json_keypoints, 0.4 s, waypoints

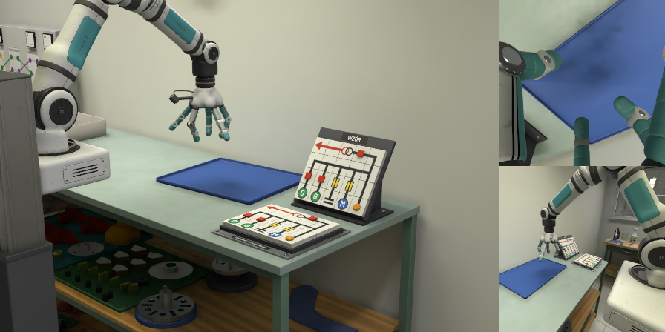R 606 18 1046, 0 -1 -100, 99 11 0, 74, tips 0 -45 146, 113 -37 129, 26 36 147, -26 36 147, -111 -36 131. Base. Camera -882 -1652 1574, 68 68 -27, 70 -71 -1
{"arm": {"points": [606.4, 18.3, 1166.1, 559.9, 12.6, 1046.1, 653.0, 22.6, 1046.1], "thumb": [0.0, -44.9, 146.3], "index": [112.6, -36.7, 129.4], "middle": [26.4, 36.1, 146.7], "ring": [-26.4, 36.3, 146.6], "little": [-111.3, -36.0, 130.7]}, "base": [0.0, 0.0, 0.000]}

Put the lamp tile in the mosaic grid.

{"done": true}
